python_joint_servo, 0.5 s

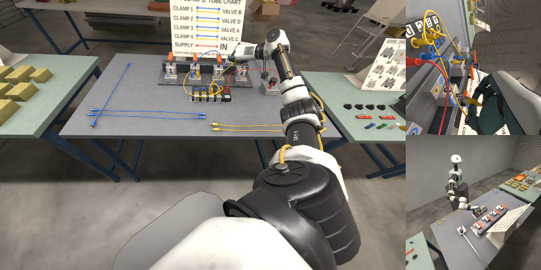R joints 41 66 68 95 -61 -93, 576 -632 155, 69 -29 -66, 54 82 20, 2, tips 18 34 106, 18 57 108, 7 45 62, -10 44 55, -22 42 51. Torso joints 266. Base. Camera 101 -52 504, 44 -38 -82, -59 -80 6
arm.servo_j([0.717, 1.144, 1.179, 1.658, -1.062, -1.629])
arm.gripper.move(0.002)
arm.move_thumb(0.018, 0.034, 0.106)
arm.move_index(0.018, 0.057, 0.108)
arm.move_middle(0.007, 0.045, 0.062)
arm.move_ring(-0.010, 0.044, 0.055)
arm.move_little(-0.022, 0.042, 0.051)
torso.move(0.266)
base.move(0.000, 0.000, 0.000)

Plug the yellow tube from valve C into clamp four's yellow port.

arm.servo_j([0.540, 1.211, 1.006, 1.986, -0.804, -2.277])
arm.gripper.move(0.000)
arm.move_thumb(0.019, 0.044, 0.101)
arm.move_index(0.020, 0.048, 0.103)
arm.move_middle(0.007, 0.046, 0.062)
arm.move_little(-0.021, 0.041, 0.051)
